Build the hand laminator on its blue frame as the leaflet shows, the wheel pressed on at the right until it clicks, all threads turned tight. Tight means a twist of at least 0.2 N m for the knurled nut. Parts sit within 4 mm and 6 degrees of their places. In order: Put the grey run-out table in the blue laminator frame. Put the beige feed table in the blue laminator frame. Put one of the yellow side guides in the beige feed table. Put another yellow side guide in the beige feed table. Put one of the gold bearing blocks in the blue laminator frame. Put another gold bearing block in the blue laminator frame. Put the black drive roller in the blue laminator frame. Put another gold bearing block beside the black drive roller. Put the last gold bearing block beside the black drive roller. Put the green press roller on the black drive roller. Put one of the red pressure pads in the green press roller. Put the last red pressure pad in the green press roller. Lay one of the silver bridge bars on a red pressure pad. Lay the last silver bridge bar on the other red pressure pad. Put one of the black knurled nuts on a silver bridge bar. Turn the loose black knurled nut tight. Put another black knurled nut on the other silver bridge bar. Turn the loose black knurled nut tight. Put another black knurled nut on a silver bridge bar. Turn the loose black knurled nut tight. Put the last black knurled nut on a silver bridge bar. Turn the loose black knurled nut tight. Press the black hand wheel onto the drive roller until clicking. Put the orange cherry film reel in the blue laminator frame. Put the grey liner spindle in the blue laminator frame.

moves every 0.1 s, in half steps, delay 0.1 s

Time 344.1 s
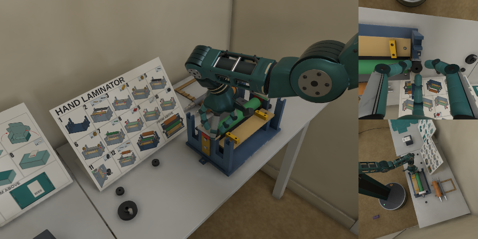C541 R519634392488599493413486453034t500474652i522512652m478512652e563564348

R502500500500380502500
R502502500500380502500
R502502500502382500500
R502500500502382500500
R500500502500382502500
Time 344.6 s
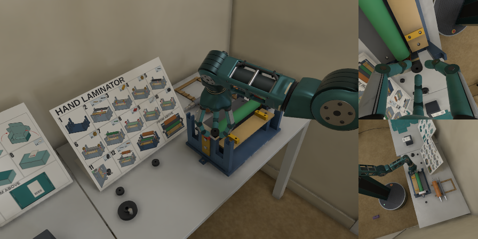C541 R519634392501599486503486401034t500474652i522512652m478512652e573573342

R499502504500390502500
R499500504500430502500
hold
hold
hold
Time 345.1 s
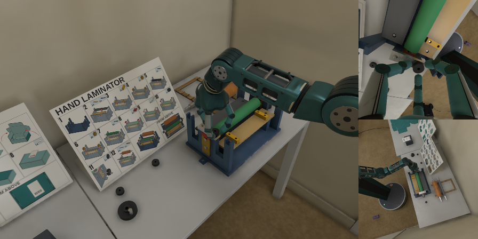C541 R519634393508599489562487423034t500474652i522512652m478512652e576575342

R500500500500504500500t500502500i498499500m502499500
R502500500500510500500t500504500i497498500m504498500
R502500498500520500500t500504500
R502500498500536500500t500504500i496498500m504498500
R502500498500570498500t500502500i499499500m501500500
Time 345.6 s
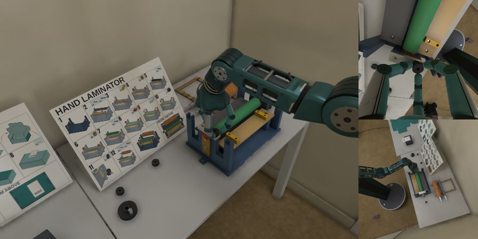C541 R520634393507599489553487416027t500478652i519511652m482511652e575575342

R501500496500602498500t500503499i497498499m504498499
R502500498500616498500t500506497i493496496m507496496
R502500498500618500500t500509496i490494495m510494495
R502500498500620500500i492495496m508496496
R500500498500620498500t500510496i492495496
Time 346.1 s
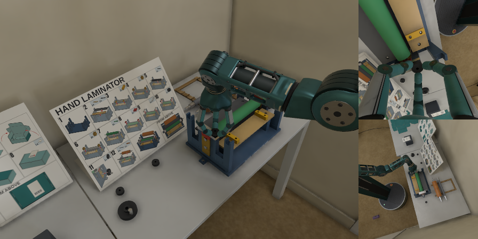C541 R519634393494599487461486409022t500478652i516509651m485509651e568569345

R500498498500618498500
R500498498500618498500
R500500498498618500500
R500498498498618500500
R498498498498620500500
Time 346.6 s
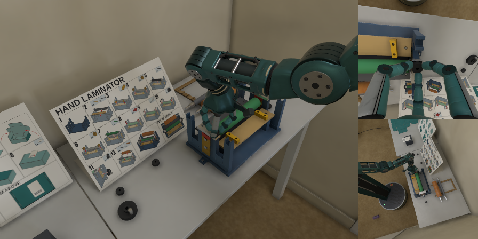C541 R519634393486599499401486494021t500478652i516509651m485509651e560558353

R498498498498620500500
R498498498500618500500
R498498498500618500500
R498498498498618502500
R498498498498620502500m508495496
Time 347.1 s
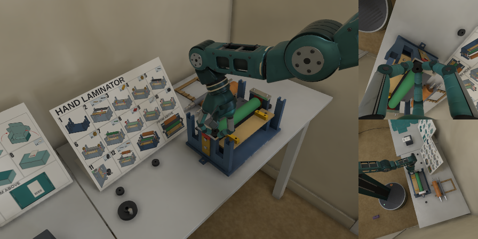C541 R520634393494599512450486586021t500479652i516509651m485509651e562556358

R498498500500620502500
R498500500500618502500
R498498500500618502500
R500498500500618502500
R500500500500618502500
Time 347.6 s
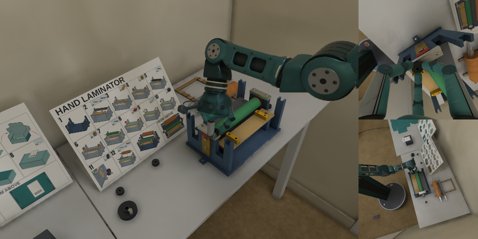C541 R520634393508599512554486583021t500479652i516509651m485509651e571567353

R500500500500620500500
R500500500500620500500
R500500500500618502500
R498500500502618502500
R496500501502612500500
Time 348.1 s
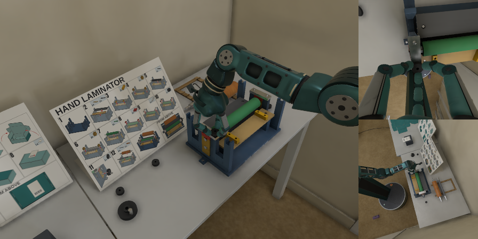C541 R520634393514599498598486488021t500479652i516509651m485509651e577574345

R496500501500570500500
R496500501500526502500
hold
hold
R498498500500494500500t500506498i494497498m506496497
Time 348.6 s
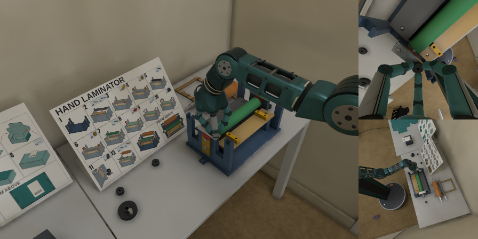C541 R520634393511599493584487448021t500480652i516509651m485509651e577575343

R498496500500488500500t500502499i498499499m502499499
R498498500500478500500t500499500i501500500m499500500
R500498500500462500500t500499500i501501500m499501500
R504500497500430498500t500498500i501501500m499501500
R506500497498400498500t500497500i502501500m498501500
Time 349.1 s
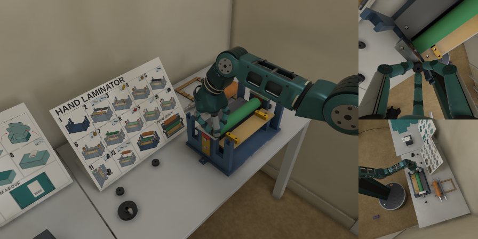C541 R520633393513599497594487469024t500478652i518510651m483510651e577574344

R504502499498386498500
R500500500498384500500i501500500
R500500500498384500500
R498500502498384500500i501501500m498501500
R498500502500384500500i502501501m497502501
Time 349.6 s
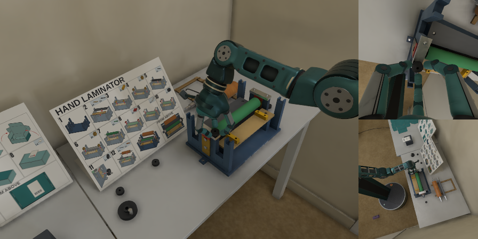C541 R520634393510599510574486566029t500476652i519511651m482511652e572568353

R498498500500384500500t500499500
R500500498498386500500i502501501
R500500500498386500500
R500500500500384500500
R498498498500384500500
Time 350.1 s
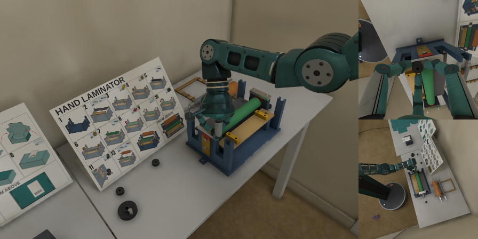C541 R520634393496599513477486596033t500475652i521512652m479512652e563557358

R500498498500384498500
R504500497500392498500
R503500495500432498500
hold
hold
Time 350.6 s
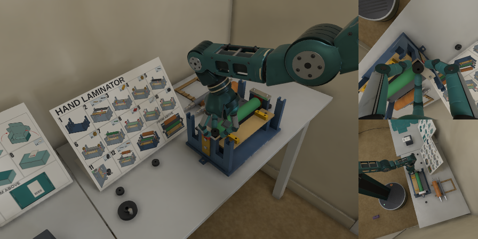C541 R520634392488599506413487547033t500475652i522512652m479512652e559556356

hold
hold
hold
R498500500
R496500501
hold
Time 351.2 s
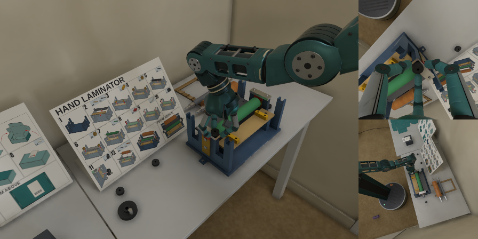C541 R520634393488599506413487547033t500475652i522512652m479512652e559555356

hold
hold
R502500500500502502500t500504500i496498500m504498500
R502500500500508500500
R500500500500522500500t500504500i496497500m504497500
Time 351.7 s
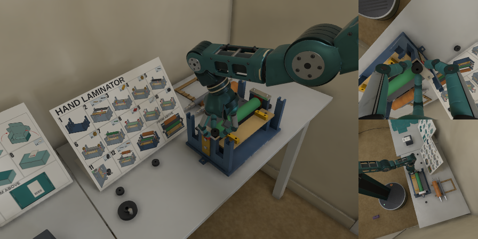C541 R520634392488599507414487549028t500477652i519511653m481511653e559555356

R498498502500538500500t500504500i497498500m503498500
R498500502500568500500t500502499i497498498m504498498
R496500503500598500500t500504498i495497497m506497497
R498500502500612502500i496498498m504498498
R498500500500616502500t500505498m504497498
